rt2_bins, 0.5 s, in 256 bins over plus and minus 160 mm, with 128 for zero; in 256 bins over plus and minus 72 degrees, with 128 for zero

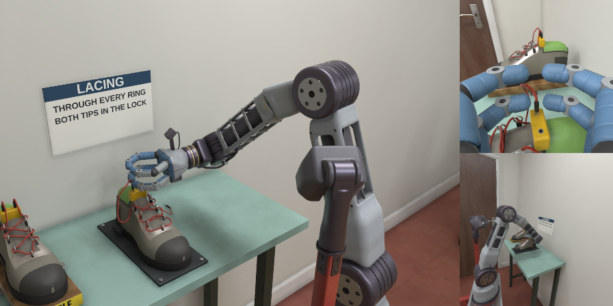R 754 357 186, 3 100 -9, 100 -3 -2, 12, tips 18 -14 130, 18 14 131, -18 14 130, -18 -14 130. Base. Camera -189 696 697, 76 -51 -41, -55 -84 2

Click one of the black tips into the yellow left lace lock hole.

0 127 126 130 135 127 128 231 128 128 128 128 128 128 128 128 128 128 128 128 128 128 128
